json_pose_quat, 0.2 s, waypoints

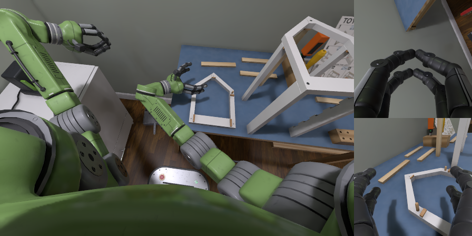R 570 -18 111, 59 -79 -16, -80 -59 -10, 119, tips 19 -67 147, 18 68 147, -18 68 147, -18 -68 147. L 578 367 252, 63 -53 -57, -44 37 -82, 0, tips 18 10 146, 18 -3 146, -18 -6 146, -18 7 146. Base. Camera 94 10 631, 43 6 -90, 13 -99 0
{"right": {"position": [0.570, -0.018, 0.111], "rotation": [0.258, 0.664, -0.375, 0.593], "gripper": 0.119, "thumb": [0.019, -0.067, 0.147], "index": [0.018, 0.068, 0.147], "middle": [-0.018, 0.068, 0.147], "ring": [-0.018, -0.068, 0.147]}, "left": {"position": [0.578, 0.367, 0.252], "rotation": [0.197, -0.375, 0.803, -0.419], "gripper": 0.000, "thumb": [0.018, 0.010, 0.146], "index": [0.018, -0.003, 0.146], "middle": [-0.018, -0.006, 0.146], "ring": [-0.018, 0.007, 0.146]}, "base": [0.000, 0.000, 0.000]}

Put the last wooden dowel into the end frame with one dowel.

{"right": {"position": [0.571, -0.016, 0.111], "rotation": [0.170, 0.685, -0.545, 0.453], "gripper": 0.104, "thumb": [0.019, -0.061, 0.147], "index": [0.018, 0.059, 0.147], "middle": [-0.018, 0.060, 0.147], "ring": [-0.018, -0.060, 0.147]}, "left": {"thumb": [0.018, 0.008, 0.145], "index": [0.018, 0.002, 0.144], "middle": [-0.018, -0.001, 0.144], "ring": [-0.018, 0.003, 0.144]}, "base": [0.000, 0.001, 0.000]}
